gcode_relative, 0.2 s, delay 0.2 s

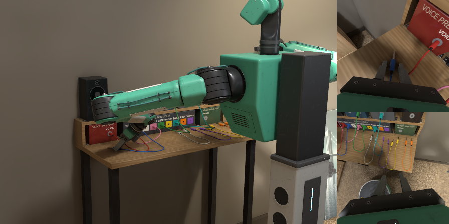R 433 -332 283, 44 16 -88, 34 -94 0, 37. L 643 327 16, 49 42 -76, 65 -76 -1, 34. Base. Camera -1108 1249 632, 80 -55 -22, -56 -83 1

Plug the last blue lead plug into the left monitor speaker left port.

T1 G91 G1 X0.3 Y-0.1 Z-0.1
T2 G91 G1 X0.0 Y0.0 Z0.0 A0.0 B-0.2 C0.0 S0.0
